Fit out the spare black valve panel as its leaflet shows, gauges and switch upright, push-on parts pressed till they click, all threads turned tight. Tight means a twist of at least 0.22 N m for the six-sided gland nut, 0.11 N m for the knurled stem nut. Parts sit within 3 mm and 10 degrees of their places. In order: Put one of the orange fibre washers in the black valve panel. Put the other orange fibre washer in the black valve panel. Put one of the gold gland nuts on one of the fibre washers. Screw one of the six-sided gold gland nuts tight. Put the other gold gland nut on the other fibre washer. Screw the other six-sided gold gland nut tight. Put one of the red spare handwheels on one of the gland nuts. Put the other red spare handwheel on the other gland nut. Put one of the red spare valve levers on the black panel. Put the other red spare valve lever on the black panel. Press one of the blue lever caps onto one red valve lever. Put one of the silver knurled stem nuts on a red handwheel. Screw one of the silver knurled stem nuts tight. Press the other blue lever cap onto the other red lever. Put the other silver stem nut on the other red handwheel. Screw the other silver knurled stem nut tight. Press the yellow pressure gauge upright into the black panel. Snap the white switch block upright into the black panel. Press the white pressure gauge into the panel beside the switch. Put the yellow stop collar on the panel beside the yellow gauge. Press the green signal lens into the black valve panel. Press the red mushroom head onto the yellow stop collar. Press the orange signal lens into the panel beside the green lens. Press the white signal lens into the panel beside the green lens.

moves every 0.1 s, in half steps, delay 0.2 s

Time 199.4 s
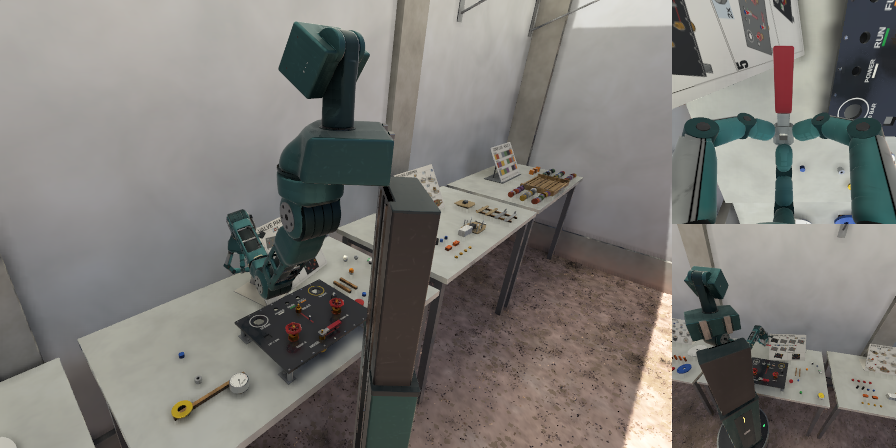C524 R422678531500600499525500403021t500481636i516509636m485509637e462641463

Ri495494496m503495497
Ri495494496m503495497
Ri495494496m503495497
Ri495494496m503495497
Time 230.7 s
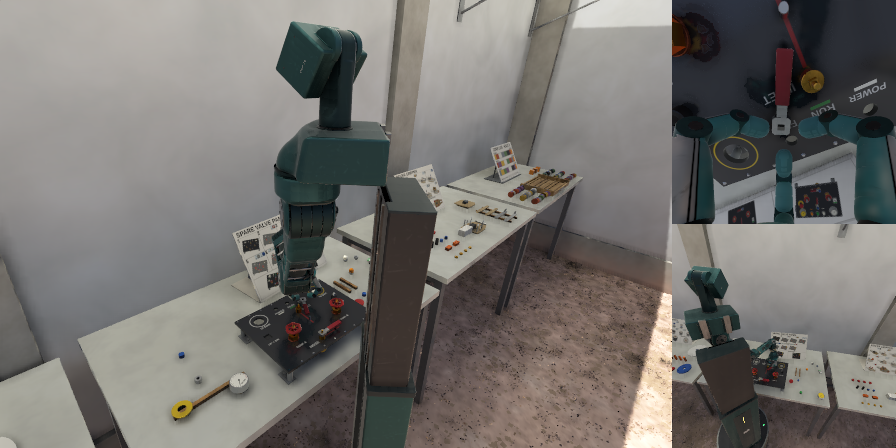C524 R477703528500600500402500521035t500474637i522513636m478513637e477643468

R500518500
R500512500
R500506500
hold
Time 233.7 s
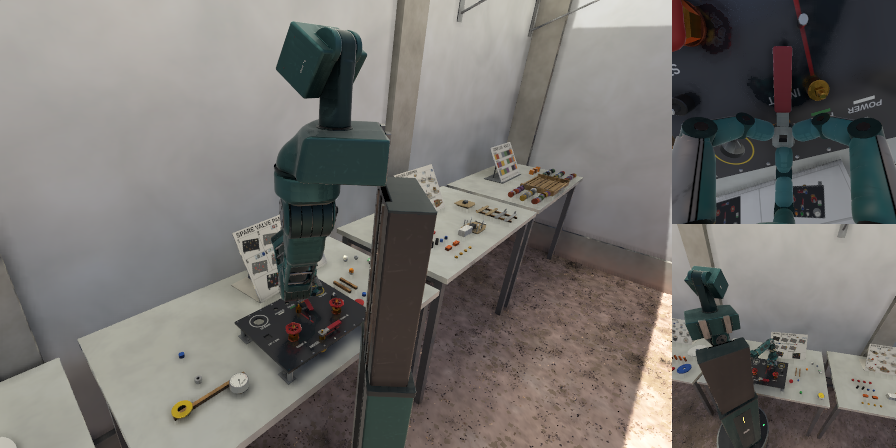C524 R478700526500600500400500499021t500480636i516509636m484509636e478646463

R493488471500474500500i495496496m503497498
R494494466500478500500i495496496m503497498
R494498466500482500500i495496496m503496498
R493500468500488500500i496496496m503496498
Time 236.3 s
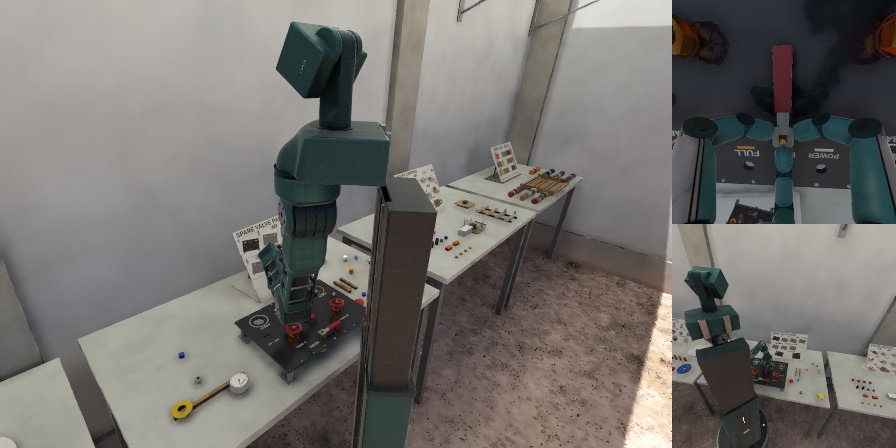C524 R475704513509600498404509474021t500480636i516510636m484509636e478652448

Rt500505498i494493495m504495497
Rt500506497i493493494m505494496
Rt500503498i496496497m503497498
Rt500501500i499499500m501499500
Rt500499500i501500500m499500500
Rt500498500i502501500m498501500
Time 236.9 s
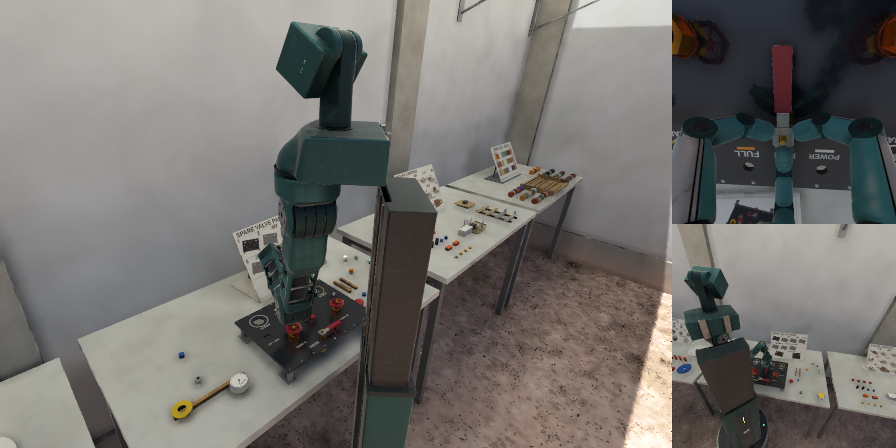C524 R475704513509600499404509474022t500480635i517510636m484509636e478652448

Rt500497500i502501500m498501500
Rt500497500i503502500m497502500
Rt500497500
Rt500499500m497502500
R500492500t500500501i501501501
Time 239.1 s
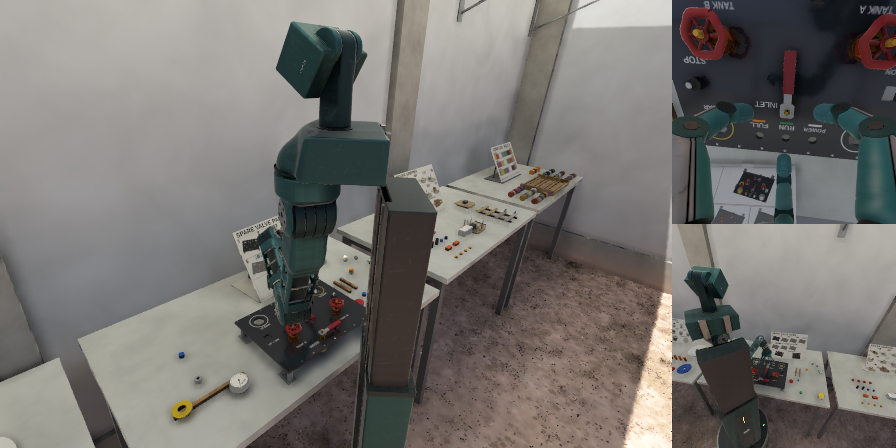C524 R475687513509600503405509469108t500436655i553531654m447531654e478652448

hold
hold
hold
R485504493500494500500t500509500i497498500m504498500
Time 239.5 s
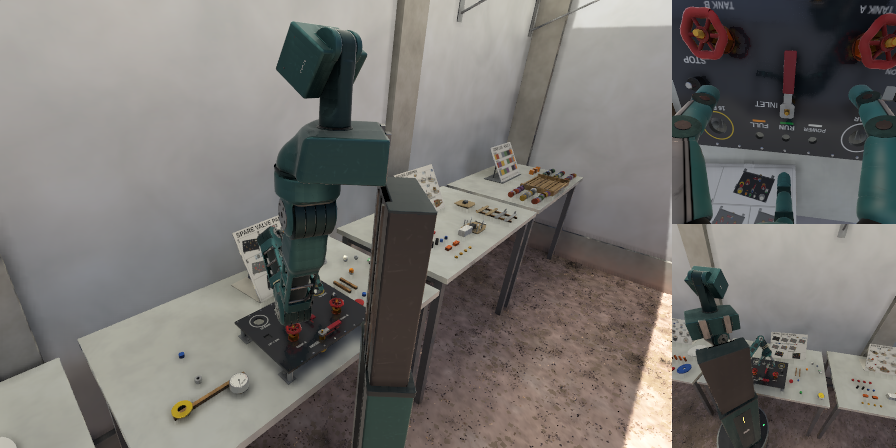C524 R475687513509600503405509469148t500416653i573542653m427542653e478652448

R468508486499486502500t500513500i492495500m508495500
R455512478499482502500i490494500m510494500
R450512476497480500500t500508499i491495499m509495499
R448512475497478500500i491495500m509495500
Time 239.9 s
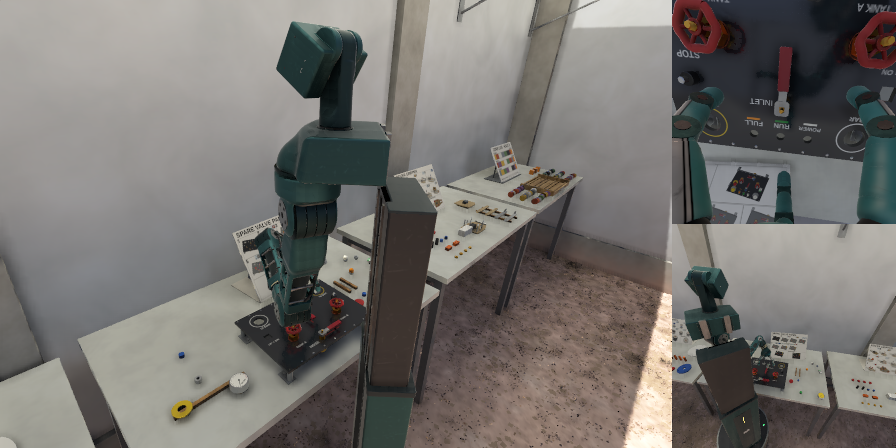C524 R471688511508600503408509463135t500426653i567538653m434538653e477653445

R448512475499478502500t500504500i490494500m510494500
R448514475497480503500t500505500i490494500m510494500
R450514476496480502500t500507500i490494500m510494500
R450512476497478500500t500508500i490494500m510494500
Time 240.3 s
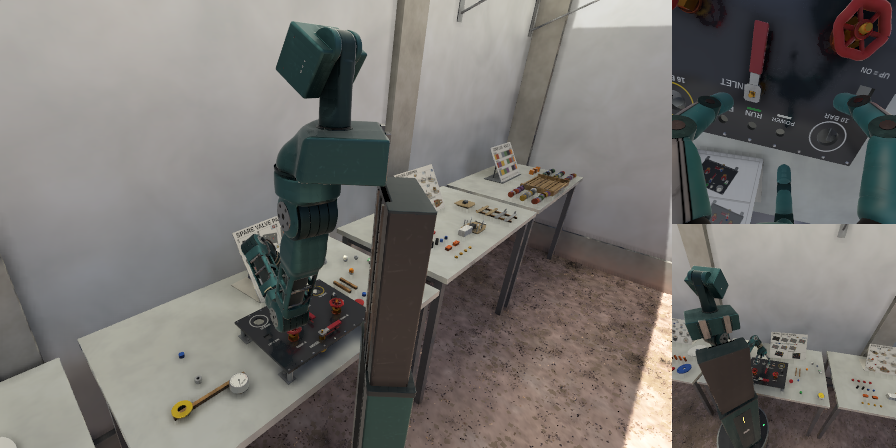C524 R459691506507600503415508449112t500433652i555532653m446531653e475654442

R450512476499478502500t500508500i490494500m510494500
R450512476499480502500t500508500i490494500m510494500
R450512476497480503500t500508500i490494500m510494500
R450512476497478503500t500508500i490494500m510494500
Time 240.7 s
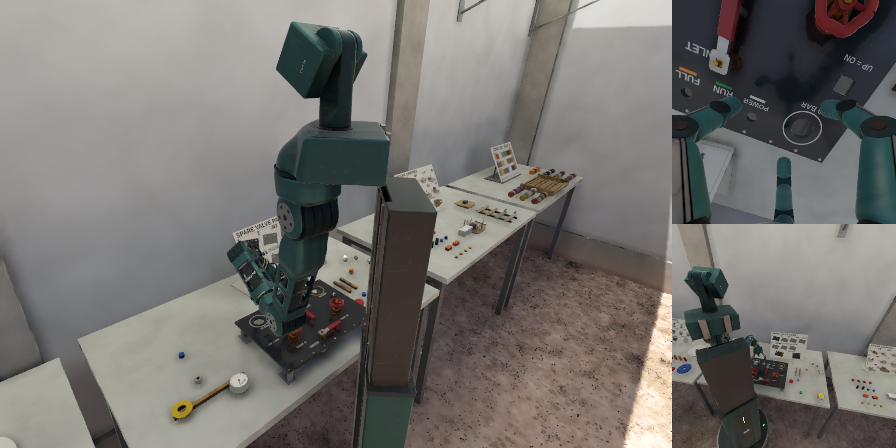C524 R450693501507600503422507437090t500441652i544525653m456525653e474654440

R450512476499478502500t500510500i489494500m511494500
R447514476499478502500t500512500i489494500m511494500
R447514476499480502500t500512500i489494500m511494500
R447512476497480503500t500512500i495497500m505497500
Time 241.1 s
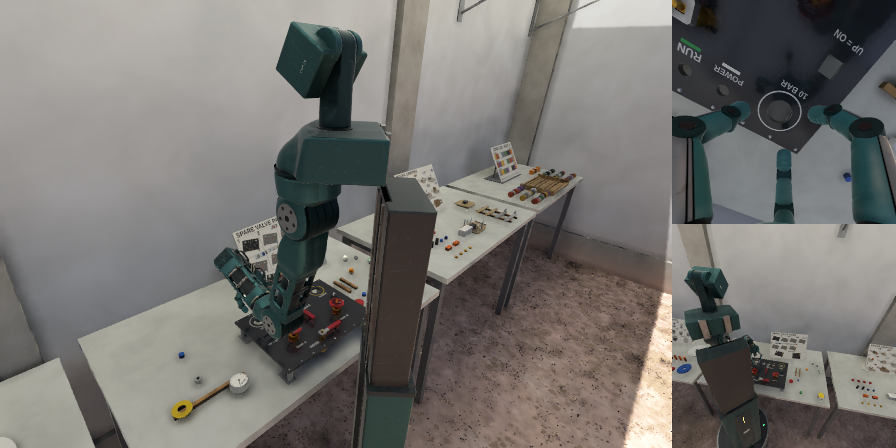C524 R438696495505600502435505425060t500454652i530517653m470517653e471654438

R448512475497480503500t500512500i495497500m505497500
R447512474499478502500t500512500
R445514475499478502500t500501499i495497498m505497498
R444514474499480502500t500504498i491495496m509495496
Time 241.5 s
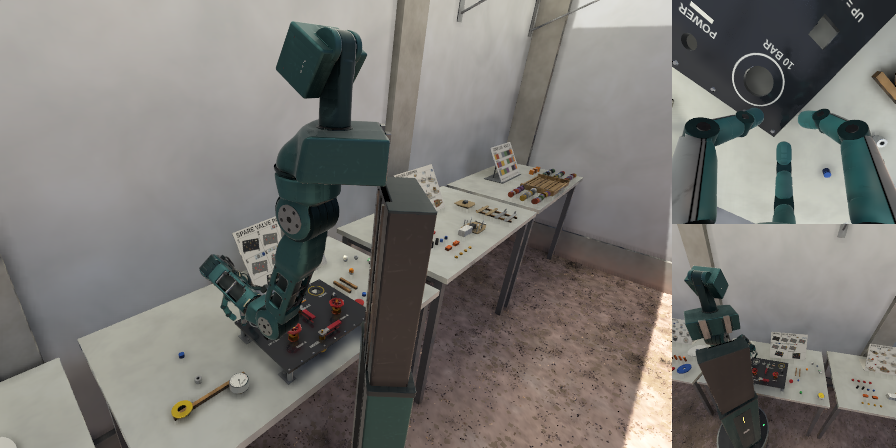C524 R428699491504600502445504416040t500468653i523513653m477513653e468653437

R444514474499480502500t500504500i499500500m499500500
R444514474497480503500t500505499i498499499m502499499
R445512475497480503500t500506498i494497497m506497497
R447514474499480502500t500500501i503502501m497501501
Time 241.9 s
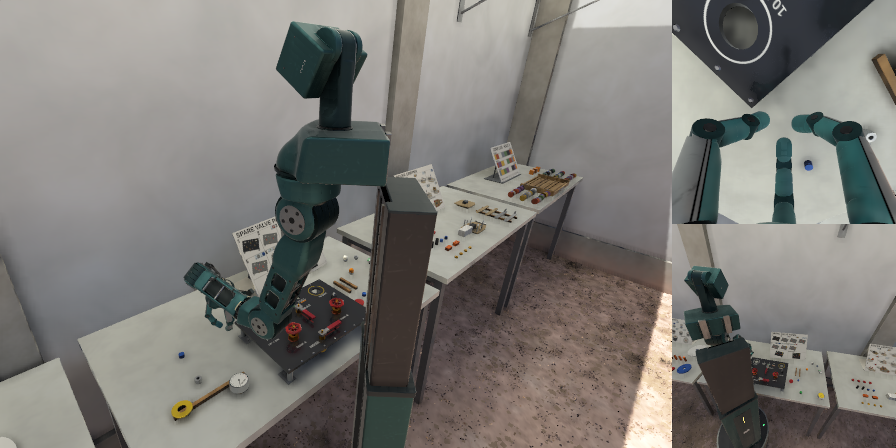C524 R414702484503600501461503408026t500476652i517510651m483510651e463652436

R444514474499482502500t500499501i501501501m499500501
R444514474499482502500t500503500i498499500m502499500
R444512474500482503500t500500501i503502502m497502502
R445512472500482503500t500499501
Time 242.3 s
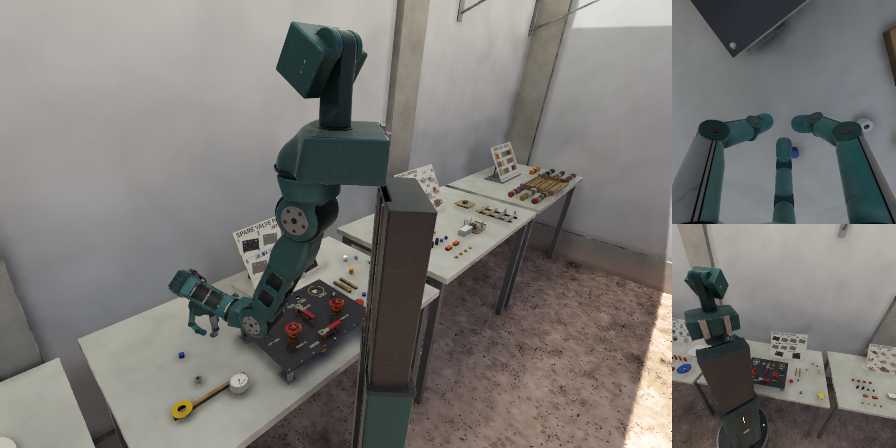C524 R402705479502600500474501403025t500477652i517510651m483510651e456649435

R445512475497484503500
R451512477497486503500i502501500
R459510481500488503500
R466508485500490503500
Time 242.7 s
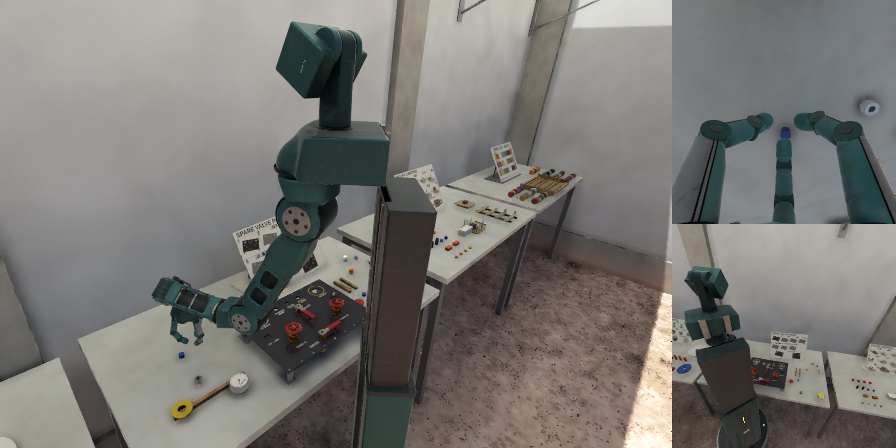C524 R392708474501600500485500401028t500477652i519511653m481511653e451647435

R475506487499492502500
R485502493
hold
R500500500
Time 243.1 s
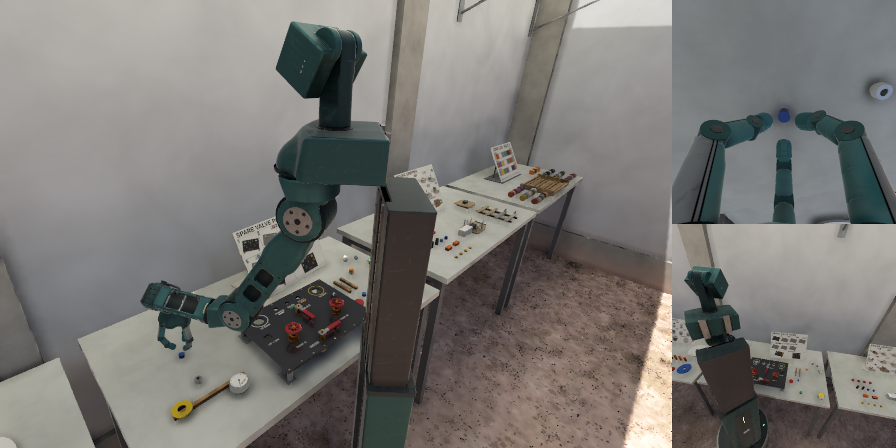C524 R384710470500600500493500400029t500477652i520511652m480511653e446644434

hold
hold
hold
R500510500
R502522501
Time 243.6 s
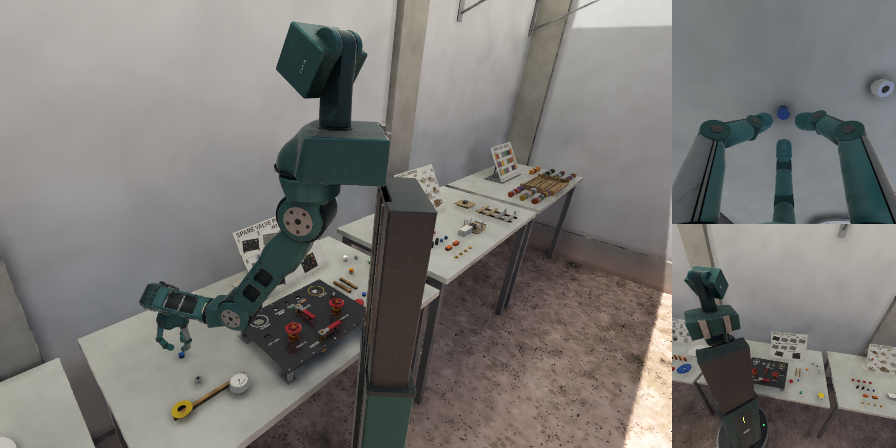C524 R384710470500600500493500400029t500477652i520511652m480511653e446644434

R502528501
R502530501
R500528500
R500524500t500503500i498499500m503498500
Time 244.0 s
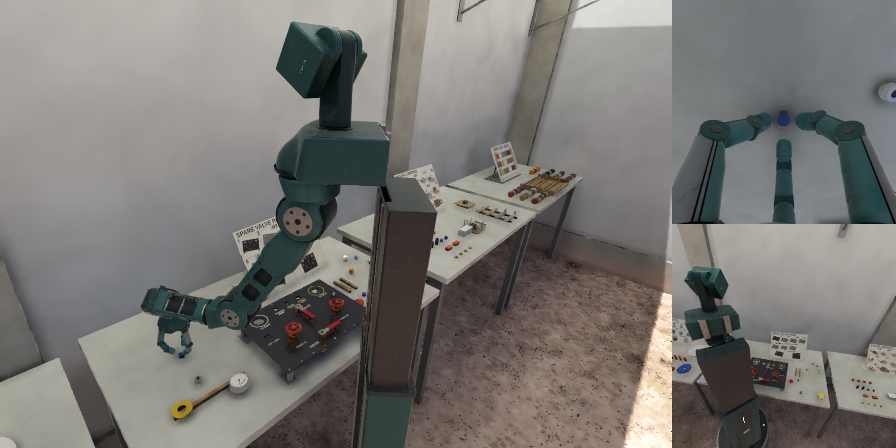C524 R384715470500600499493499400029t500477652i520511652m480511653e445644435

R500516500t500505500i496498500m505497500
R501510498t500505500
Rt500505500i496498500m505497499
R500502500t500505500i496498500m505497499
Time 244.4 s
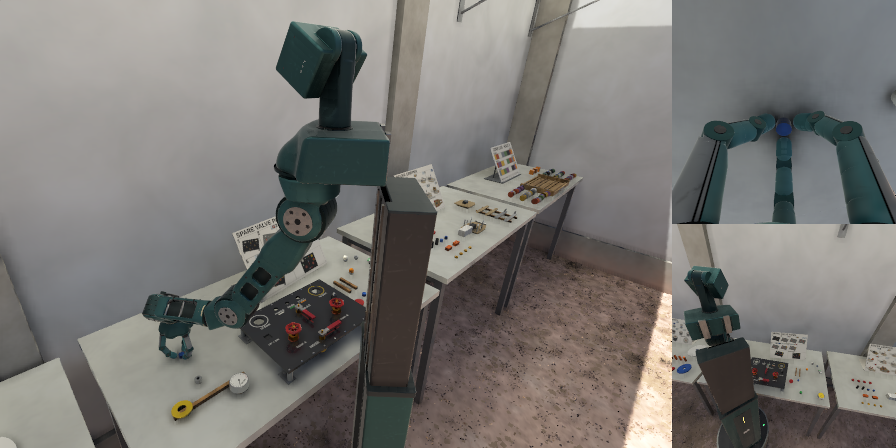C524 R384719470500600499493499400021t500481652i517510652m484509653e444643435

R500502500t500505500i496498500m505497500
R500504500t500500499i496498500m500500499
Rt500506497i494496497m507496496
Rt500516491i482489488m519489487
Rt500524486i472484478m529483478
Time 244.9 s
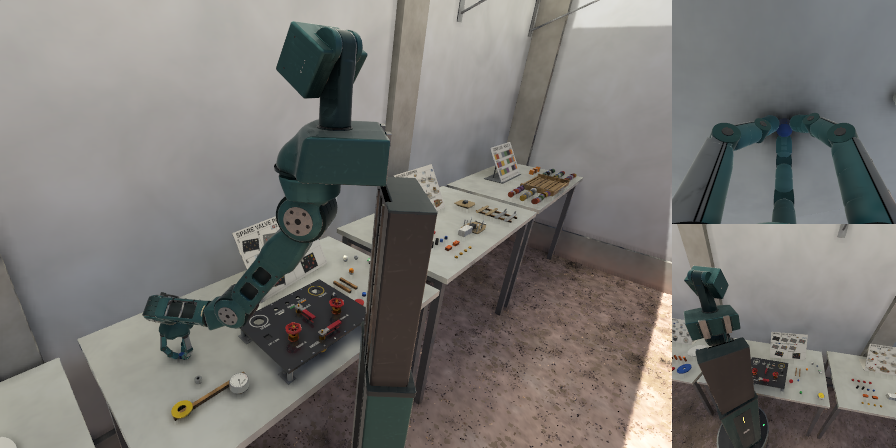C524 R384720470500600500493500400015t500484653i514508653m487508653e444643435

Rt500520489i477487484m524486483
R500496500t500518490i479488486m522487485
R504472501t500521489i477487484m525486483
R509448505500504500500t500518490i480488486m522487485
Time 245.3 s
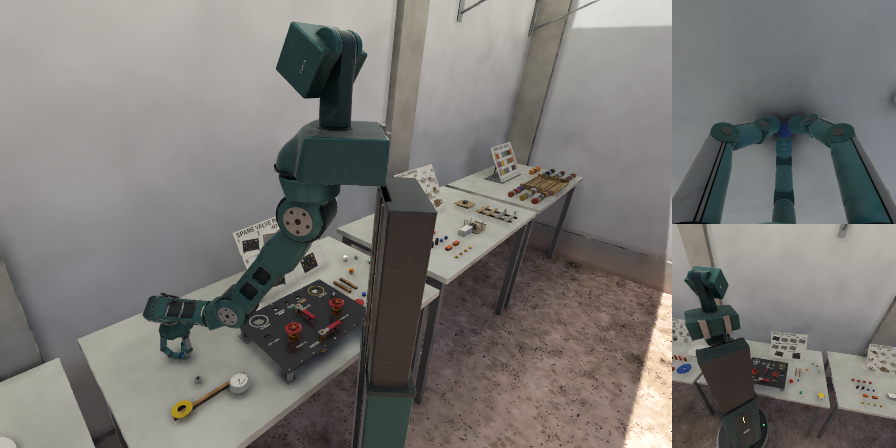C524 R384720470500600500493500400011t500486652i512507651m488507651e444643435

R534436515500510500500
R561436530500516500500t500521489i477486484m525485483
R583450538500522500500t500523487i474485481m527484480
R592464543501528498500t500525484i471483477m530482476
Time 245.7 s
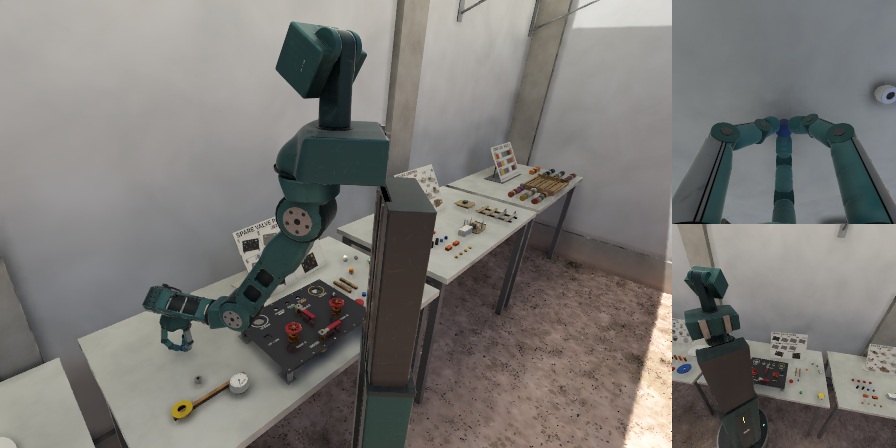C524 R387711471500600500490500401012t500486652i512507651m488507651e448646434

R595474545500530497500
R595480545498532499500m529482477
R595482545498534499500m529482477
R595482545501534498500
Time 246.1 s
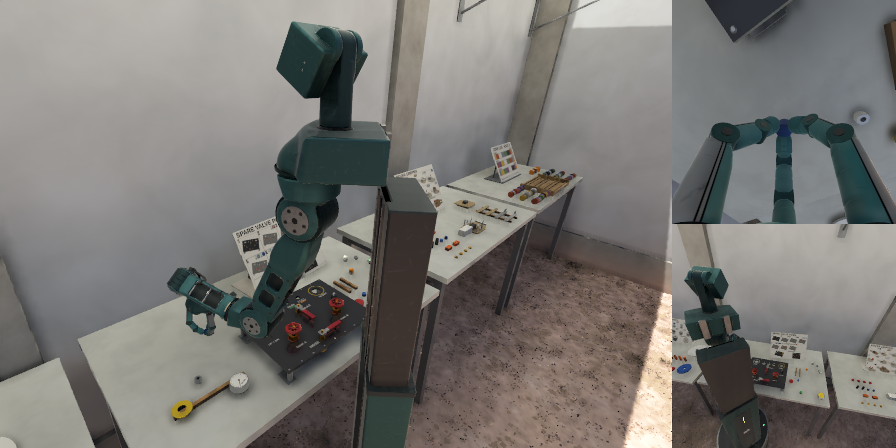C524 R408701481499600500469500405011t500486652i512507651m488507651e463652436

R595482545501534498500
R593484544500534497500
R592484543500536497500
R590482542501536498500
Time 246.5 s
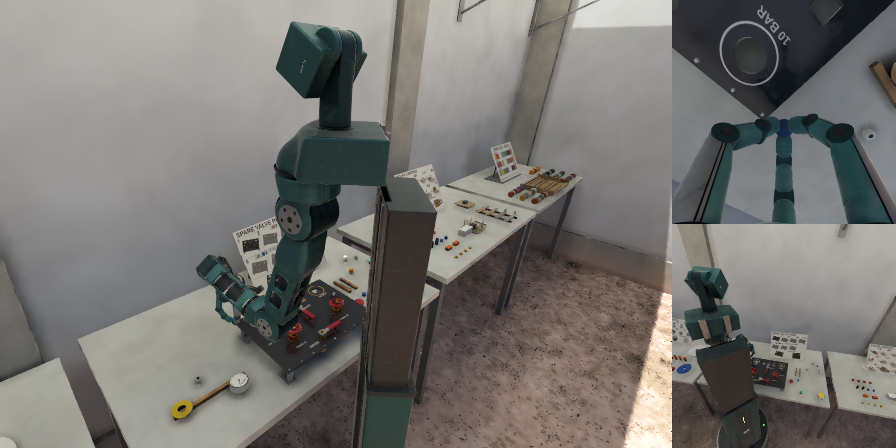C524 R428697491499600500446499416011t500486652i512507651m488507651e471654437

R588482542501536498500
R588484542501536498500
R588484542500536497500
R588484542498536499500t500523487i474485481m527483480
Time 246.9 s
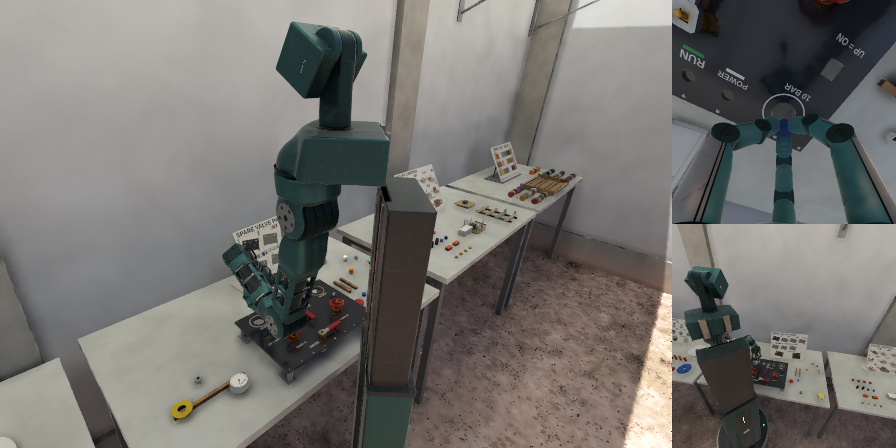C524 R448694500499600500425500433011t500486652i512507651m488507651e475654440

R588488542500536500500t500519490i478487485m522486484
R583496541501534498500t500518490i479488486m521486485
R567508532501526498500t500521488i477486483m524485483
R549516523501518498500t500523486i474485480m527483480
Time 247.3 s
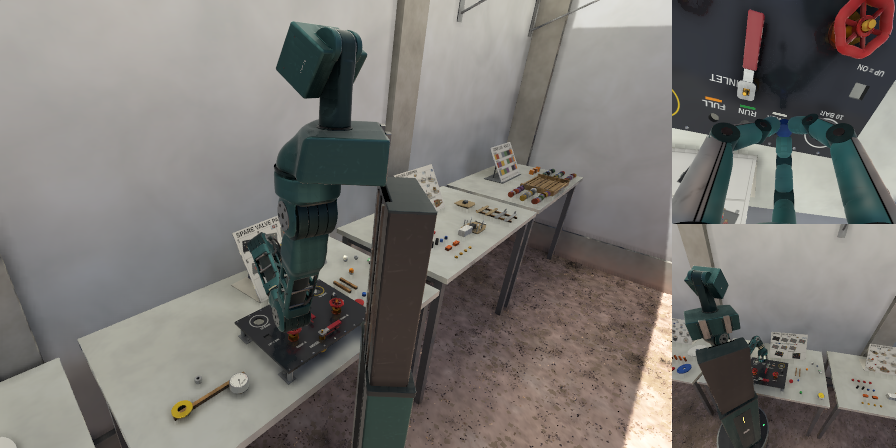C524 R466691509499600500410499455011t500486652i512507651m488507651e478653445

R525514511501510498500t500522487i475485482m525484481
Rt500518490i480488486m521486486
Rm521486486
Ri480488486m521486486
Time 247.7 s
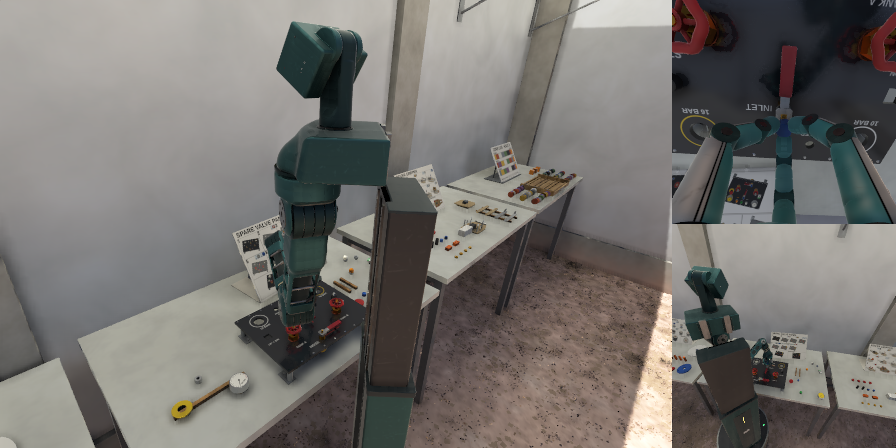C524 R475694513499600500406499466011t500486652i512507651m488507651e480653447

Ri480488486m521486485
R500504500i480488486m521486485
R500510500i480488486m521486485
R500512500i480488486m521486485
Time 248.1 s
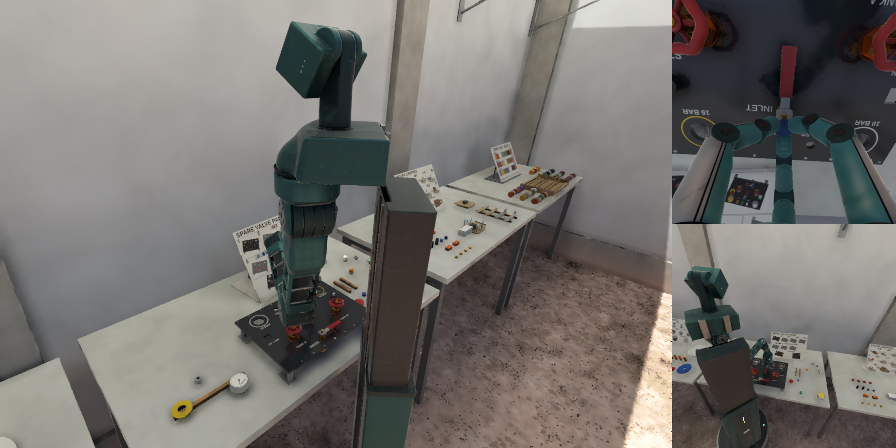C524 R475694513500600500406500466012t500486652i512507651m488507652e480653447

R500512500i480488486m521486485
R500512500i480488486m521486485
R498512499i480488486m521485485
R500510500i480488487m521485486
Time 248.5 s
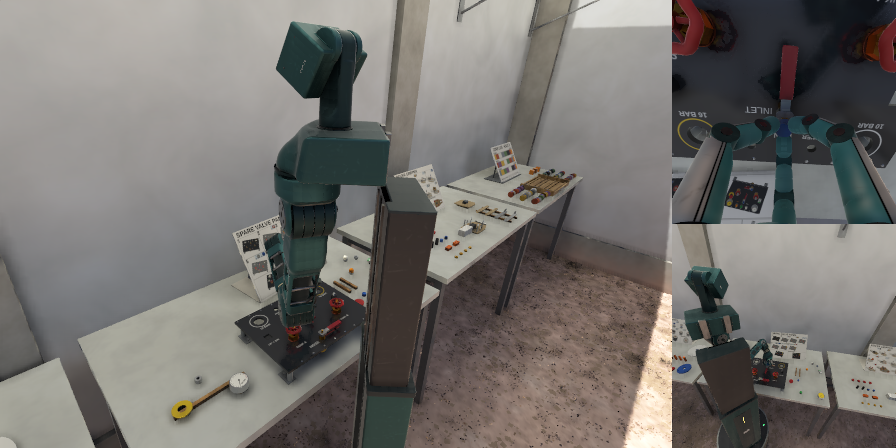C524 R475696513500600500406500466012t500486652i512507651m488507652e480653447

R500510500i480488487m521485486
R500512500i480487486m521485485
R500514500t500521488i477486483m523484482
R500518500t500523486i474484480m526482479
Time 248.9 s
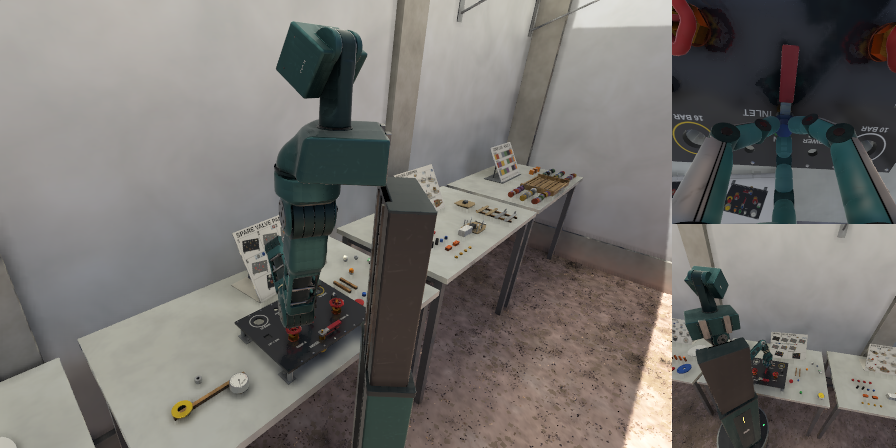C524 R475698513500600500406500466012t500486652i512507651m488507652e480653446

R500520500t500525485i471483478m528481477
R500524500m528481478
R500526500i471483478m529483478
R499500502t500525485m529483477
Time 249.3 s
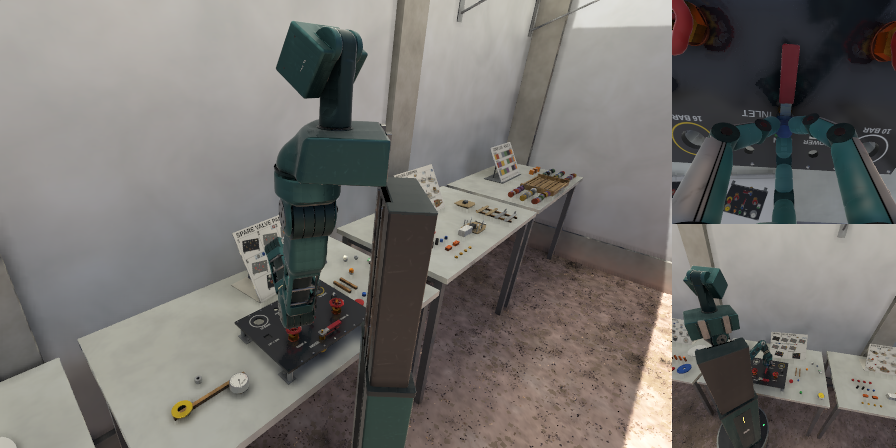C524 R475699513500600501406500466011t500486652i513507651m489506651e480653446

hold
hold
hold
hold
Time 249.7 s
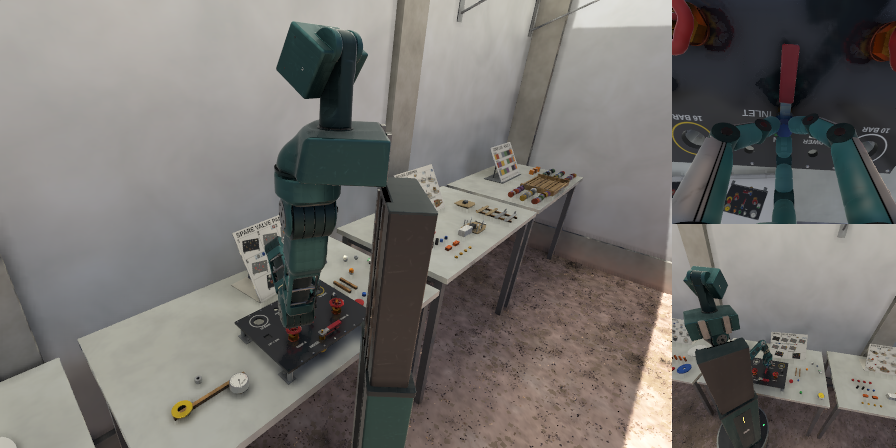C524 R475699513500600500406500466011t500486652i513507651m489506651e480653446

hold
R500498500
R500494500
R500494500t500523487i473484480m527485480
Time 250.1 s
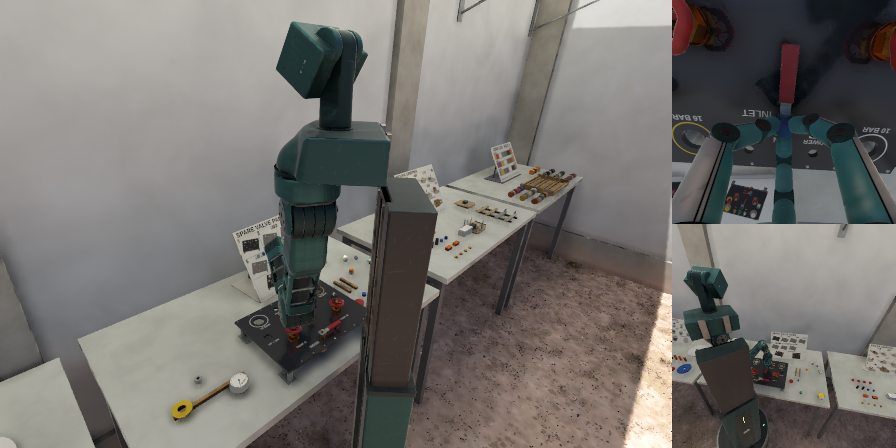C524 R475699513500600500406500466011t500486652i513507651m489506651e480653446

Rt500518491i478487486m521488486
Rt500520489i475486483m524486483
Rt500523486i472484479m527484479
R500500500t500525484i470483476m530483476
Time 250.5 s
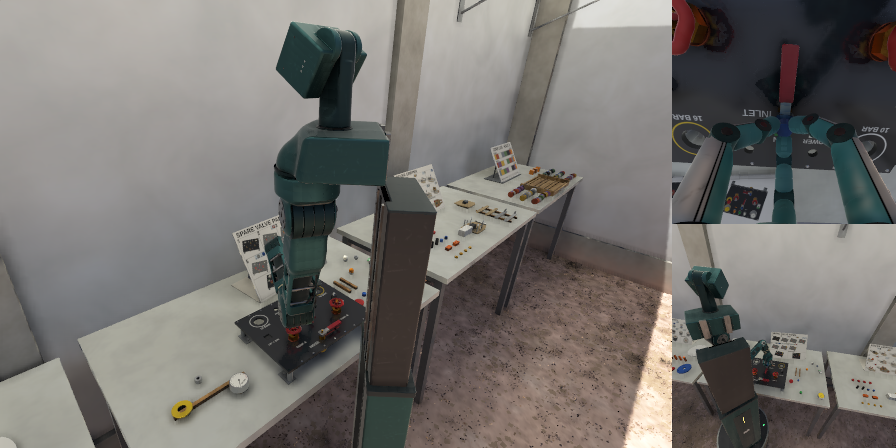C524 R475698513500600500406500466012t500486652i513507652m489507651e480653446

hold
hold
Rt500525485
R500500500
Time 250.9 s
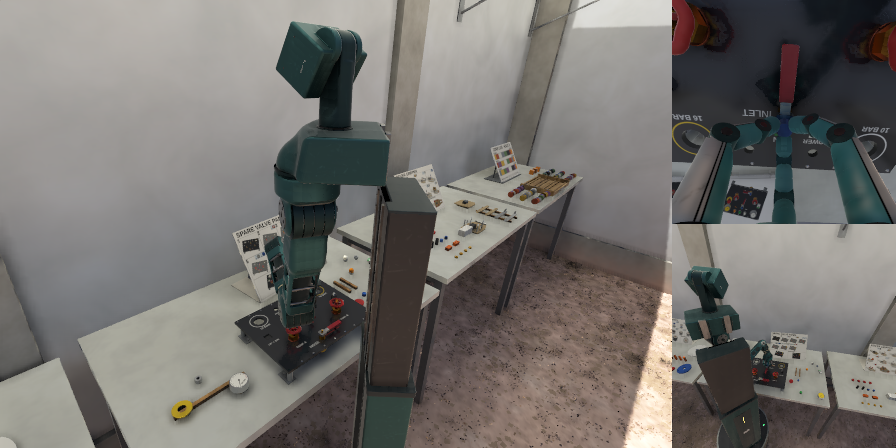C524 R475698513500600500406500466011t500486652i513507652m489506651e480653446

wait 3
Rt500524486i471483477m528484478
Rt500512494i485491491m515492491
Rt500499500i499500500m501500500
Ri501500500m499500500
Rt500499500i501501500m499501500
Rt500499499i501501499m499501499
Rt500497499i502501499m498501499
Rt500496500i503502500m497502500
Rt500499500i501500500m499501500
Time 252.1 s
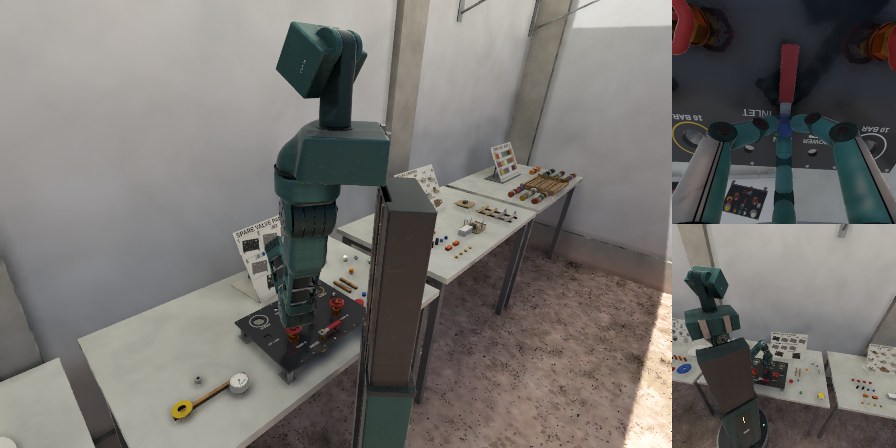C524 R475698513500600500406500466018t500483651i516509652m486508651e480653446

R495484493500498500500t500495501i505503501m494503501
R486460486500494500500t500495501m494503501
R466460466500486500500
R442484441498478499500t500498500m497502500
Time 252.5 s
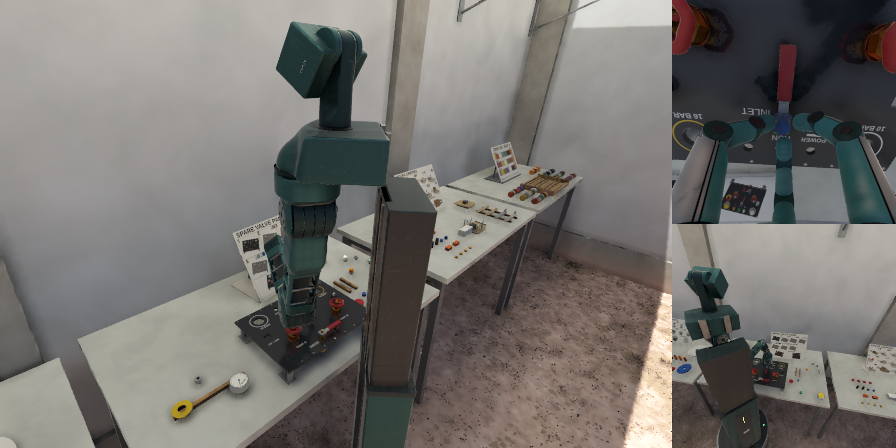C524 R473694512500600500407500464028t500477652i520511652m481511652e480653446

R427506426498470499500t500499500
R421516423500466500500t500499500
R422520425499464502500
R424522426499464502500
